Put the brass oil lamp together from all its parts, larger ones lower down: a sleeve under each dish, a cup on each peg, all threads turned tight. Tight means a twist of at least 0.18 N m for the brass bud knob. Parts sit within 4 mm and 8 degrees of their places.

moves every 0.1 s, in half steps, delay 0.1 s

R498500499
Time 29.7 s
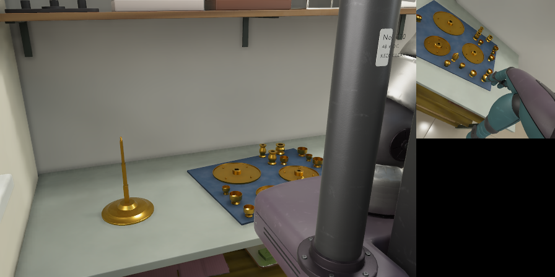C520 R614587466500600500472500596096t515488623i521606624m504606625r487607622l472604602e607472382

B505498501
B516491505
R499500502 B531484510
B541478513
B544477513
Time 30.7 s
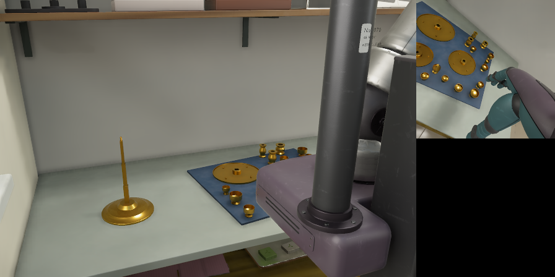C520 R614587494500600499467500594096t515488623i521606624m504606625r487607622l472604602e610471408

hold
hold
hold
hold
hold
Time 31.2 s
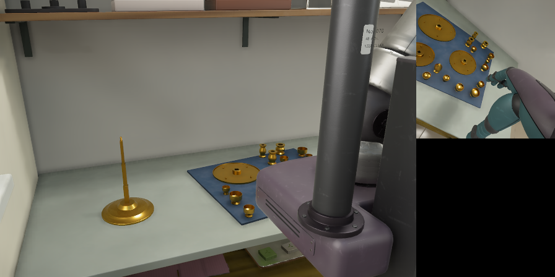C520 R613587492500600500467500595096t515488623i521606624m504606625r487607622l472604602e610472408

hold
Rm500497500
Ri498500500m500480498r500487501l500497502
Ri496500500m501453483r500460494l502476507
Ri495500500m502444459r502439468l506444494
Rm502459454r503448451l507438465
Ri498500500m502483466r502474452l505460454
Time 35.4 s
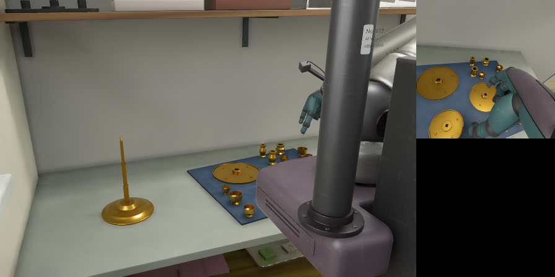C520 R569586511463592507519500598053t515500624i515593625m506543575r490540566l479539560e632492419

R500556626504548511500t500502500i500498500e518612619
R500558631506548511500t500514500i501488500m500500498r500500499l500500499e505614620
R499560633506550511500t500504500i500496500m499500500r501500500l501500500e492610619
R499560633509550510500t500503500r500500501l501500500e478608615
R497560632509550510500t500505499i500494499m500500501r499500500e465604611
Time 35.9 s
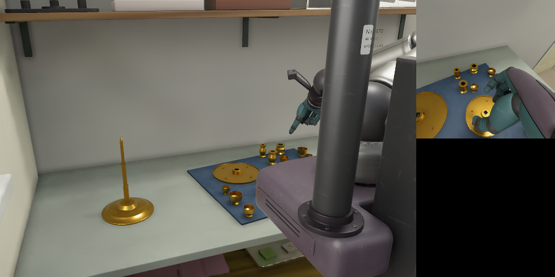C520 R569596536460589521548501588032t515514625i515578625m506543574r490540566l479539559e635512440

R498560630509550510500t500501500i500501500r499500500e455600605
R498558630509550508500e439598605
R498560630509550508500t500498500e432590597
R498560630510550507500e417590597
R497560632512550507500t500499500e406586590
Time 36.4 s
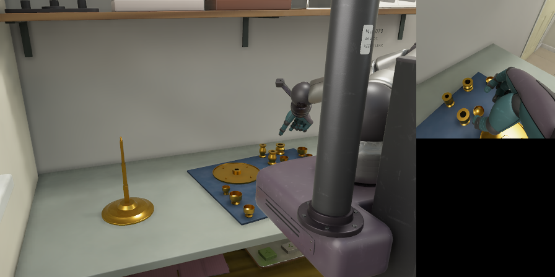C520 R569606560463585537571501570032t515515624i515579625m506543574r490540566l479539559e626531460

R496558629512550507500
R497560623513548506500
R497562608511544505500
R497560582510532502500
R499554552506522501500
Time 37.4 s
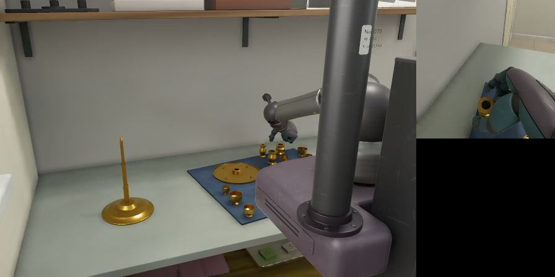C520 R569626593478579557593500536033t515514624i515580625m506543574r490540566l479539559e598553481

hold
R507516499e498520499
R516534498
R518546499501500503500
R516548498t500505500i500495500
R508548497
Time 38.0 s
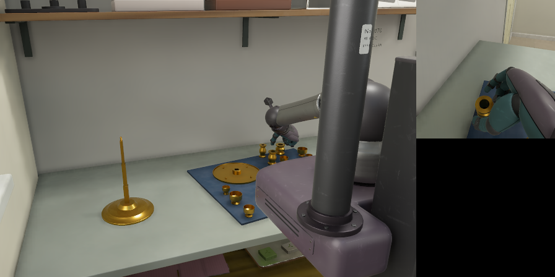C520 R570630593478579557593500536033t515514624i515580625m506543574r490540566l479539559e597556480

R503544497500500500500t500505500i500495500
R501532498t500504500i500495500
Rt500504500i500495500
Rt500504500i500495500
Rt500504500i500495500
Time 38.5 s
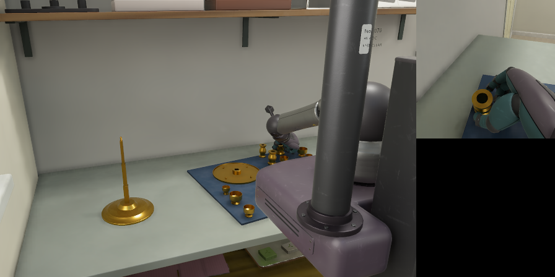C520 R571637593477579557593500536022t515520624i515572625m506543574r490540566l479539559e596561480

Rt500502500i500497500
R499500497t500508498i501492498m500500498r500500498l500500499
Rt501515496i502486496m500500497r500500497l500500497
Rt501517496i502484496m500500497
Rt501517496i502483496m500500497r500500497l501500497
Rm500500497r500500497l501501498
Rt501517496m500500497l501501498
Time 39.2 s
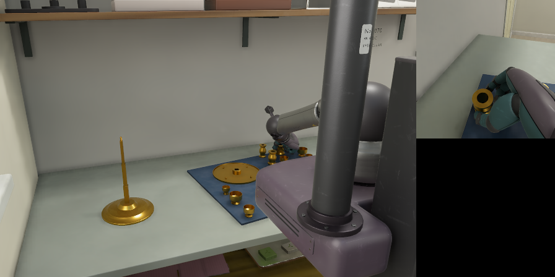C520 R571638593478579557593500536019t516523624i516569625m506543571r490540562l479539556e595561480

Rt501518496i502483495m500500497r500500497l500500498
Rm500500497l500500498
Rm500500497r500501497l500500498
R501494498m500500497l500501498
R498466495
R493436491500498500500m500501498r500501498l500501499
R472410475500490500500
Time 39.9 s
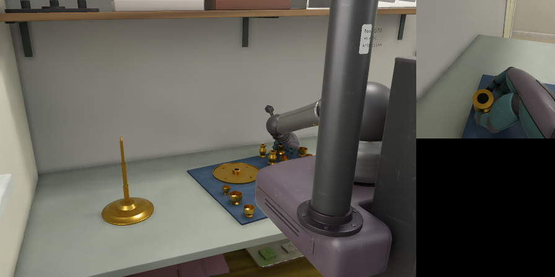C520 R571636593478579557593500536019t515522624i516569625m506544564r490541558l478541552e596561480

R447404455500482500500e547438488
R419416434500474500500m500501499r500501499l500501499
R402430420500468500500
R390442413500464500500
R388448408500462500500e528456486
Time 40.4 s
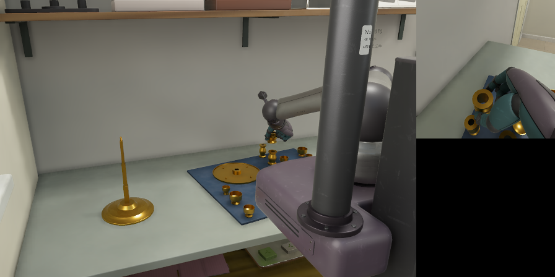C520 R559620583470579554588500548020t515522624i516569625m506545563r490542556l478542551e604549478

R386452407500462500500e520464489
R386452407502462501500
R385452409500462500500
R385452409500462500500
R385452409500464500500e493468501
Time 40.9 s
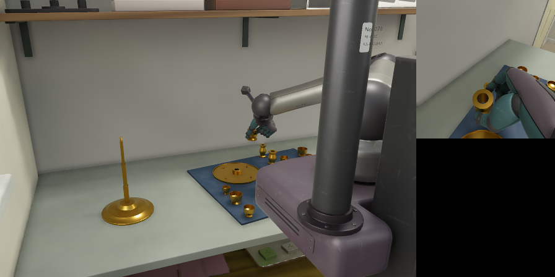C520 R536611566458579545573500568020t515522624i516569625m506545563r490542556l478542551e608541476

R386452407500464500500e488472503
R385452409500462500500e485474504
R385450409500462500500t503519495r500501500e478466506
R383452408499462502500e473466508
R383450408499462502500e467470510
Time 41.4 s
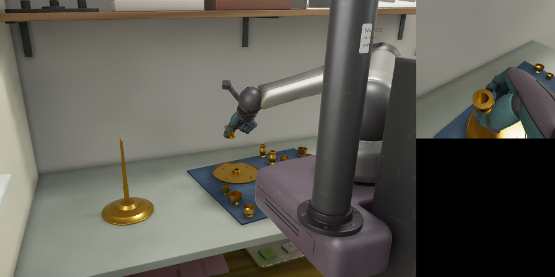C520 R516603550449579535556500583020t515522624i516569625m506545563r490542556l478542551e606535476

R385452409499462502500e465470511
R385452409500462500500e459472513
R385452409500462500500e452472514
R385452409500462500500e448474514
R385450409500462500500e446472514
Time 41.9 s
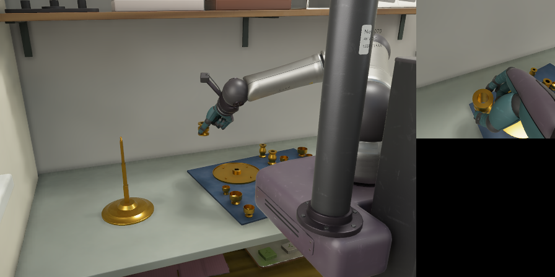C520 R493594532442579521534500594019t516523624i516569625m506545563r490543556l478542551e599529479

R385452409500462500500e442476514
R385450409500462500500e435476513
R384452410500464500500e431478514
R384452410500464500500e427478512
R384450410499464502500e424478509
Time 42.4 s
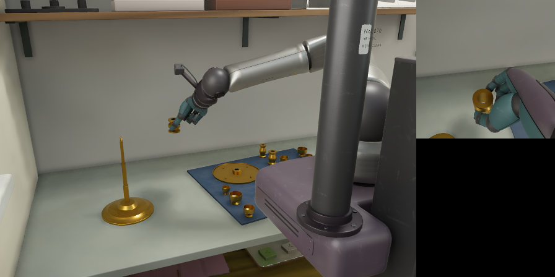C520 R471586514439579506510500599019t516523624i516569625m506545563r490543556l478542551e587524481

R385452409499462502500e421482507
R385452409501462503500e420482504
R386456411502464501500e418486504
R394464417500466500500e419492502
R416484433500472500500
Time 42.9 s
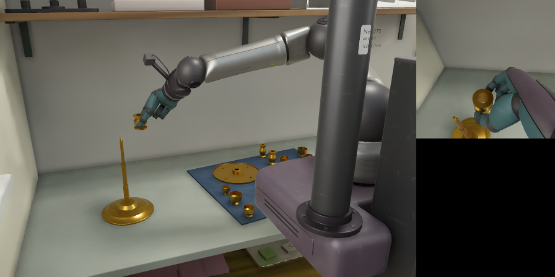C520 R446576495440579490483500599019t516523624i516569625m506545563r490543556l478542551e572520483

R441504450500480500500
R469514471
R487510485499494502500
hold
hold
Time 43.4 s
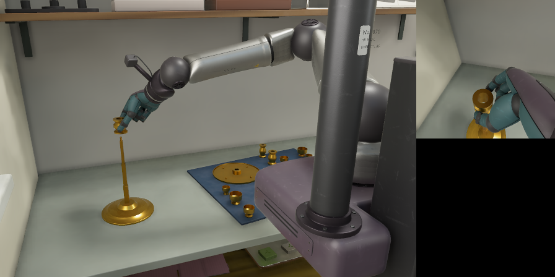C520 R436577487441579483473500596019t516523624i516569625m506545563r490543556l478542551e562521483

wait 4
R507496499
hold
hold
hold
Rt501518496
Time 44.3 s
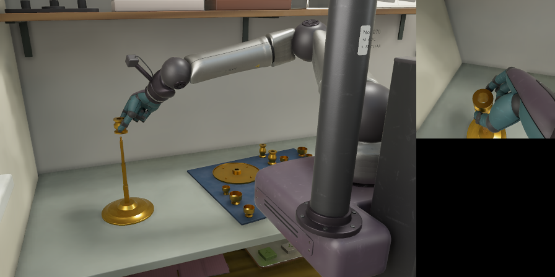C520 R436577487441579483472500596019t516523624i516569625m506545563r490543556l478542551e563521483

R503498499
hold
R503500499
R500512496503500497500
R498526495504500495500
R497550492
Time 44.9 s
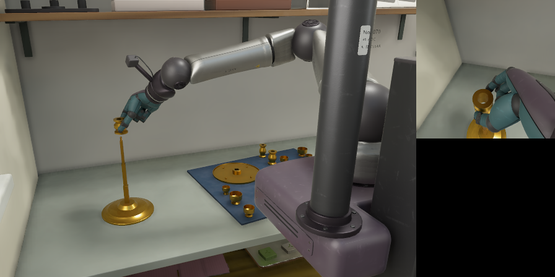C520 R436577487441579483472500596020t516523624i516569625m506545563r490543556l478542551e563521483

R500570496e484542511
R502584496e485558513
R503592499e487568514
R503596499e488570512
R503598497e487570510
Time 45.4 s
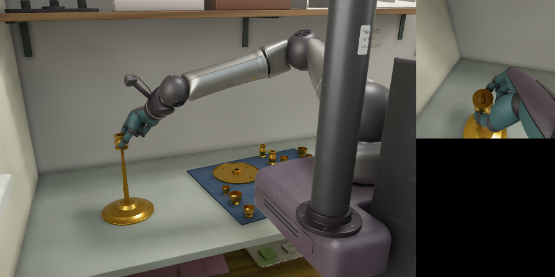C520 R436590487443580484472499596020t516523624i516569625m506545563r490543556l478542551e560528485

R503598497e488574508
R503596497
R503590497
R503578497
R503554499
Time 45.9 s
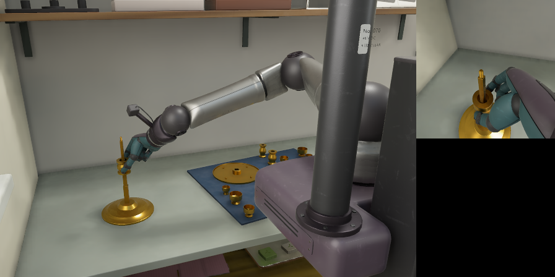C520 R436609487443580484472499596020t516523624i516569625m506545563r490543556l478542551e558542487

hold
R503510499
hold
hold
hold
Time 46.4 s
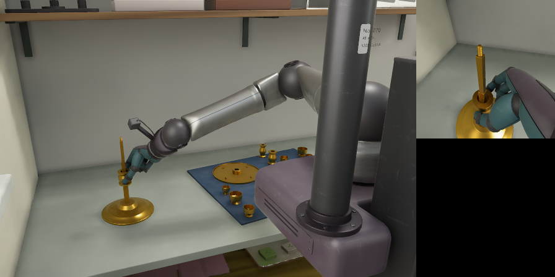C520 R436616487443580484472499596020t516523624i516569625m506545563r490543556l478542551e557547487

R503502499
R504506500503500499500
R504512500503500497500
R503514499
R503512499
R503508499
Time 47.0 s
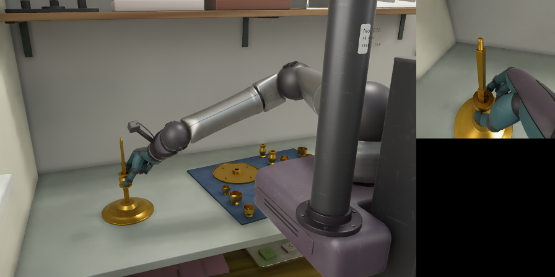C520 R436618487443581485472498596020t516523624i516569625m506545563r490543556l478542551e556547486

hold
hold
hold
hold
R503516499
R503536499
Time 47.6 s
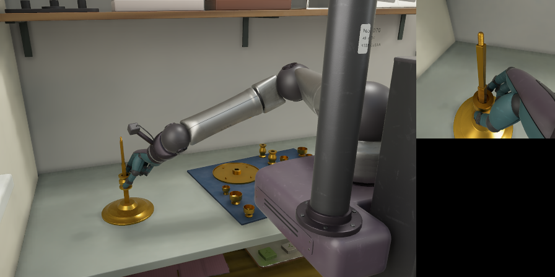C520 R436619487444581485472498596020t516523624i516569625m506545563r490543556l478542551e556548486

R503556499e497550497
R503564499e495552496
R503558499e493548495
R503544499e495536496
R503526499
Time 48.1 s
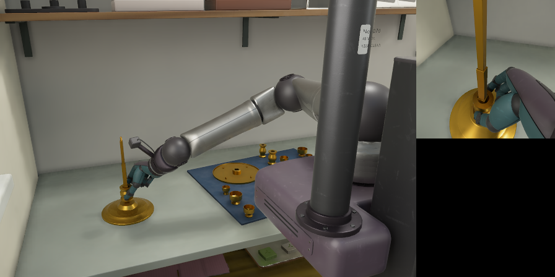C520 R436629487444581485472498596020t516523624i516569625m506545563r490543556l478542551e555555486

hold
hold
hold
Rt500514497i501487497
R503498499t500505499i500495499
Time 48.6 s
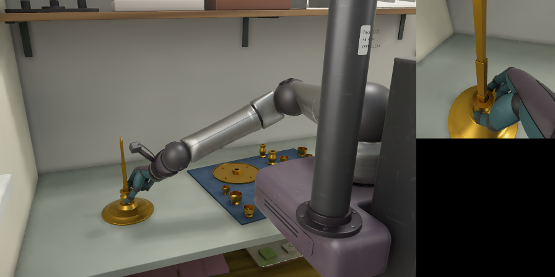C520 R436632487444581485472498596020t516523624i516569625m506545563r490543556l478542551e555558486

Rt500499500i500501500
Rt500497500i501503500
R503496499t500495500i501505500
R504490500t499493500i500508500m500499505r500500503l501498503
R522472505t499495500i499506500m500498507r500499504l501497505
R544454515500502500500m500498507r500498507l500499503
R573448532501506498500t499500500m500500506l500499505
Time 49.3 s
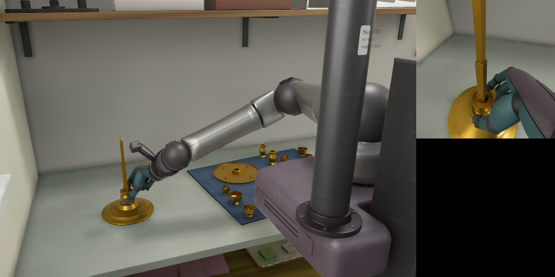C520 R436631487444581485472498596031t516515624i516578625m506544567r490542558l478540553e555557486

R599454549500514496500t500502500i500499500m500500505r500499506l500499505e586450507
R616470565501520494500t500507500i500495500m500500503r500499503l501499504e595462502
R625484574501524494500t500501500i500499500m500500502r500499502
R627494579501526494500r500500501
R628498582501526492500
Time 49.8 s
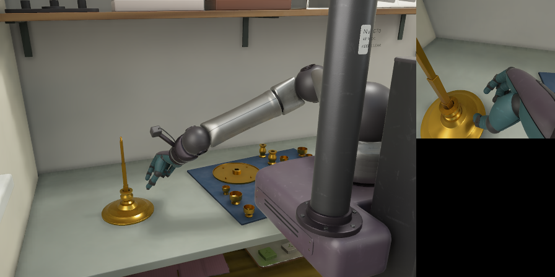C520 R454624497445583490481499598025t515519624i515575625m506543574r490540566l479539559e570549487

R628500582500526491500t500499500e583474486
R628500582500526491500e581472483
R628502582500528491500e580478480
R628500582500528491500e572470479
R627500584500528491500e569472477
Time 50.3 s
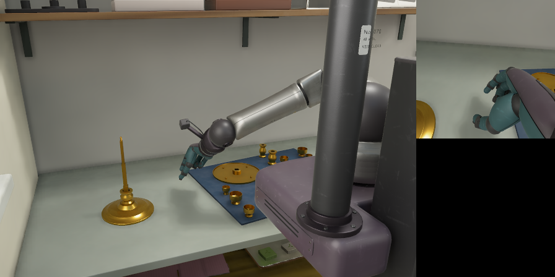C520 R478624513448586500498499600029t515517624i515577625m506543574r490540566l479539559e587543484

R627500584498528490500e562470477
R627500584498528490500e556470476
R628502582498528490500e552474477
R626504581497528492500
R623506579499526493500
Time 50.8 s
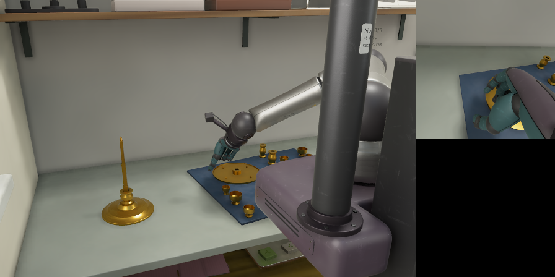C520 R500624528454588507515500599029t515517624i515577625m506543574r490540566l479539559e599538480

R602520566499522493500
R577532549498516495500
R546530529500510496500e507520499
R522520514
R509508504
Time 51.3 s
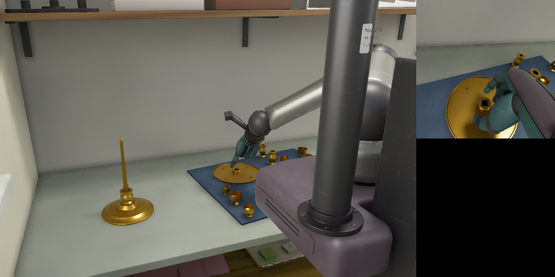C520 R521629542459590512530500595029t515517624i515577625m506543574r490540566l479539559e605536477

hold
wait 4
R499498497
R497500497
hold
hold
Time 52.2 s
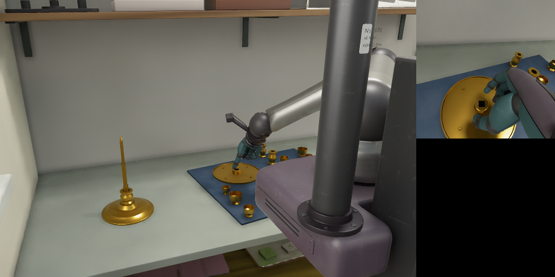C520 R522630543460591513531500595029t515517624i515577625m506543574r490540566l479539559e605538477

hold
hold
R504518506
R505536513t500505500i500495500
R507550514
R504548511t500505500i500495500
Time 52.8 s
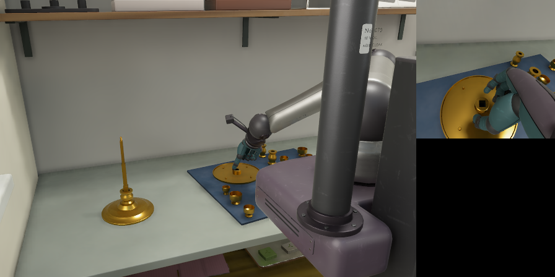C520 R522631543460591513531500595029t515517624i515577625m506543574r490540566l479539559e604539478

R504534506t500504500i500495500
R502518501t500504500i500495500
Rt500504500i500495500
Rt500504500i500495500
Rt500504500i499500500
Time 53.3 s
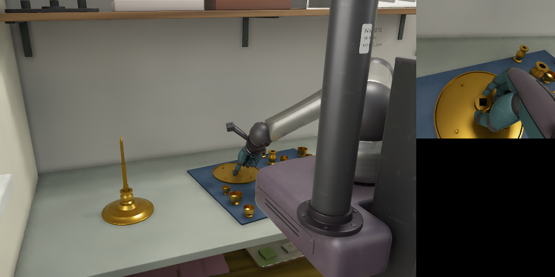C520 R523638545460591513531500595017t516524624i515569626m506543574r490540566l479539559e603544478

Rt499500500i500499500
Rt500513497i502486496m500500499r500500498l500500499
Rt501525492i504473491m500500497r500500497l500500498
Rt503534486i506465485l501500497
Ri506467485m500500497r500500497
Rt503534486i506467485m500500497r500500497l501501497
Rt502527491i505473490m500500497
Rt500518495i503480494m500500497r500500497l500500498
Rt500517495i502482494m500500497r500500497l500500498
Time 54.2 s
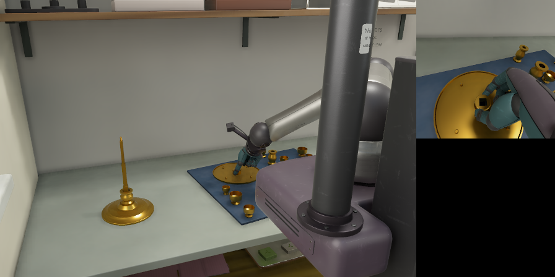C520 R523639545460591513531500595013t516527624i516566625m507544569r491540561l479540555e603544478

R499494497t500522493i501476492m500500497l500500498
R499474497t502526491i504473490m500500497r499501497l500501498e506484496
R496444494t502524492i504474491m500500497e507464494
R479410484t502519494i503480493m500500497l500501499e500440496
R459386469t504522493i500477491m500501498r500501499l500501499e491420496
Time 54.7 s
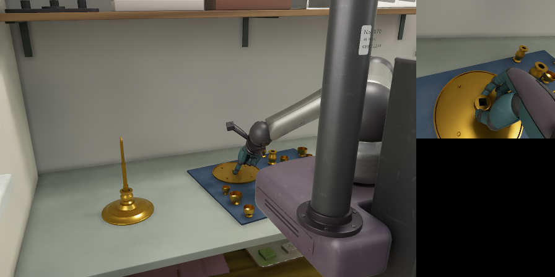C520 R523637545460591513531500595013t514527624i519566626m507544565r490541557l479540552e604542478

R434384447t507525491i501473489e473422501
R413392434500498500500t508529489i504470487r500501499l500501499e461428505
R402402425t507533487i505468486r500501499e450440509
R397406420t506534486i507467485r500502499
R395410420500498500500
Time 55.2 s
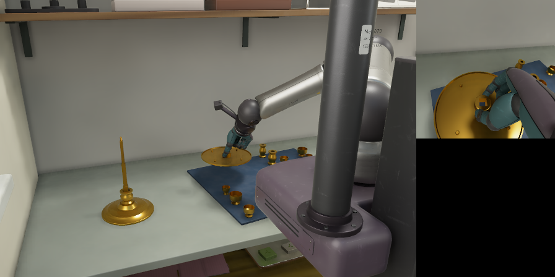C520 R511617536460591513531500595014t516527624i515566625m507545563r490542556l478542551e599529478

R395410420
R396412418500496500500e429456508
R396410418
R398410419
R397410420
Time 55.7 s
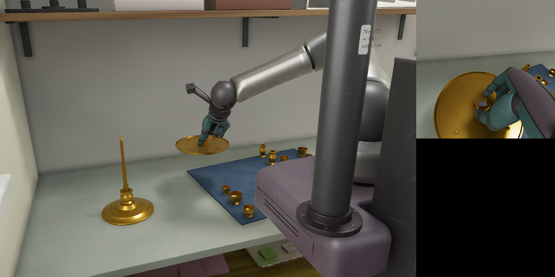C520 R491600521460591513529500596013t516527624i515566625m507545563r490543556l478542551e586519480

R395414420499498502500e413464499
R393416419e408470497
R389420419e401476496
R386426420500498500500
R382434420500496500500
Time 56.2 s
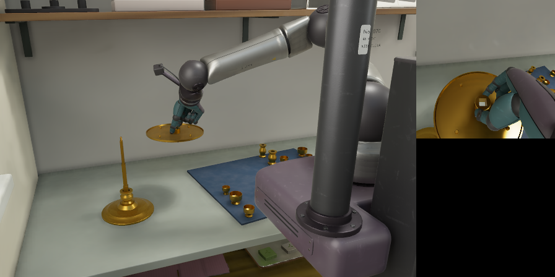C520 R472586508459591512529500596013t516527624i515566625m507545563r490543556l478542551e569512480

R379444421
R375456422t503534486e374502480
R377470427
R397496440
R425518457500498500500
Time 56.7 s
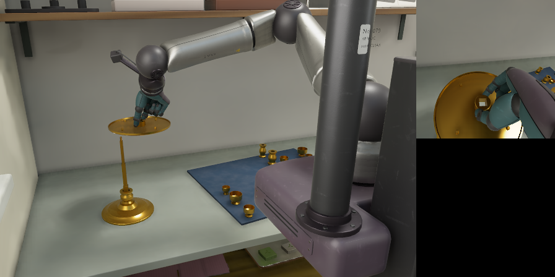C520 R446575492459591511527500596013t515527624i515566625m507545563r490543556l478542551e546510477

R457522473
R481514488
hold
hold
hold
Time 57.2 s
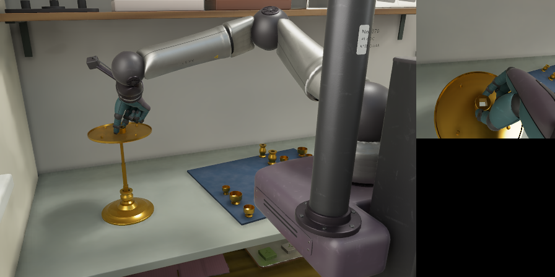C520 R436578486460591511526500597013t515527624i515566625m507545563r490543556l478542551e536513475

hold
hold
hold
R507494499
hold
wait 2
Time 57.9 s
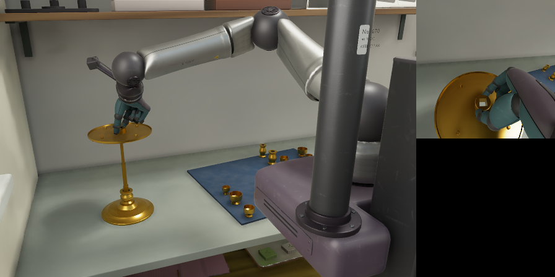C520 R436578486460591511526500597013t515527624i515566625m507545563r490543556l478542551e536513475

hold
R503516499501502503500
R503540499503504503500
R502572496
R502592496e478550510
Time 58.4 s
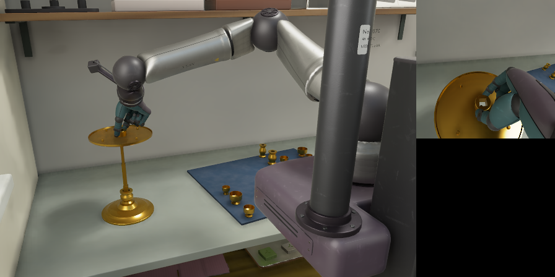C520 R436580487459590512527500596013t515527624i515566625m507545563r490543556l478542551e535514475

R502604496e477562512
R503608497
R504610500
R505608498
R505604498
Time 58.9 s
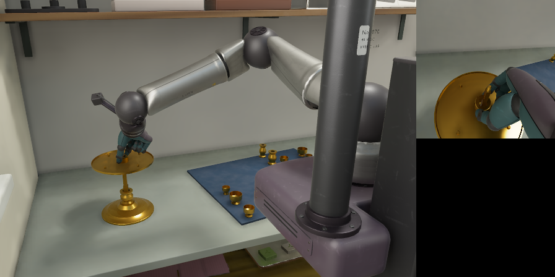C520 R436600487459590513528499596013t515527624i515566625m507545563r490543556l478542551e531524477

R503592497
R503562499
R503532499
hold
hold
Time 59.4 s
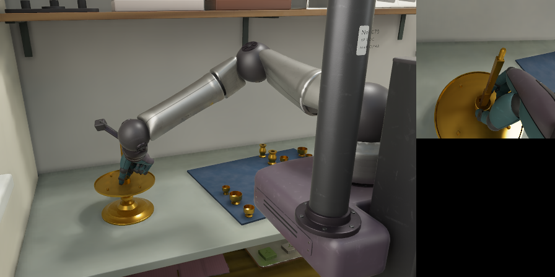C520 R436617487458590513528499596013t515527624i515566625m507545563r490543556l478542551e528533477

hold
hold
R503498497
R505502498
R505506498
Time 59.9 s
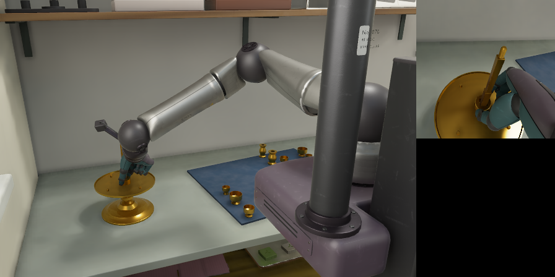C520 R436617486459590513528499596013t515527624i515566625m507545563r490543556l478542551e527533477

R503510497
R503512499
R503512499
R503512499
R503510499
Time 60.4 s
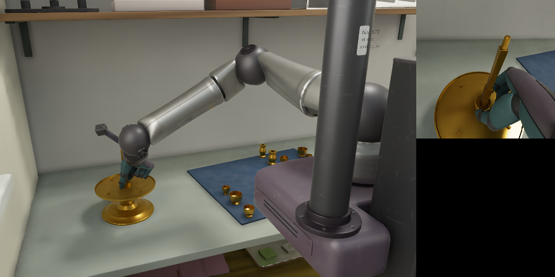C520 R436620486459590513528499596013t515527624i515566625m507545563r490543556l478542551e527535477

R503510499
R503510499
R504508500
hold
hold
